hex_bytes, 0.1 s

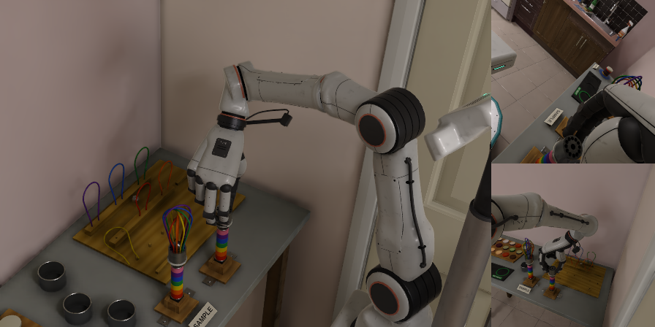R 26 1215 1331, 0 100 1, -34 1 -94, 30, tips 21 40 176, 34 91 178, 9 91 178, -14 57 92, -30 56 83. Base. Camera 1395, 4 63 78, 100 -6 0

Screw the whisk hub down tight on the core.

800800800800800800E5D8008008008067EB7FC8008008008018007E68078047E7800800800
